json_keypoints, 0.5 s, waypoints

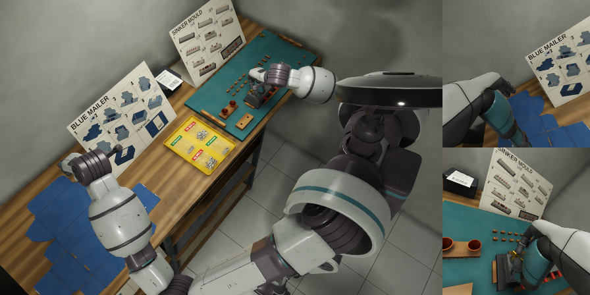R 502 -420 82, 4 -2 -100, 79 -61 4, 2, tips 24 42 133, 27 72 135, 9 56 79. L 728 371 264, 0 0 -100, -100 0 0, 119, tips 21 13 152, 30 -130 154, 6 -130 154. Base. Camera 91 633 1342, 26 -47 -84, -86 -52 3
{"right": {"points": [497.7, -417.0, 201.9, 493.6, -413.2, 81.6, 510.6, -426.3, 82.5], "thumb": [24.5, 41.9, 132.9], "index": [27.2, 72.1, 135.4], "middle": [8.8, 55.6, 78.9]}, "left": {"points": [728.4, 371.0, 384.2, 658.9, 371.0, 264.2, 797.9, 371.0, 264.1], "thumb": [21.4, 13.5, 151.9], "index": [30.0, -129.6, 153.6], "middle": [5.8, -130.1, 154.5]}, "base": [0.0, 0.0, 0.000]}

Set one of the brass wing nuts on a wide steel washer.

{"right": {"points": [497.3, -416.3, 201.8, 492.7, -412.5, 81.4, 511.8, -427.3, 82.6], "thumb": [24.5, 39.8, 133.0], "index": [27.0, 74.2, 135.7], "middle": [8.8, 55.6, 78.8]}, "base": [-0.1, -0.2, 0.000]}
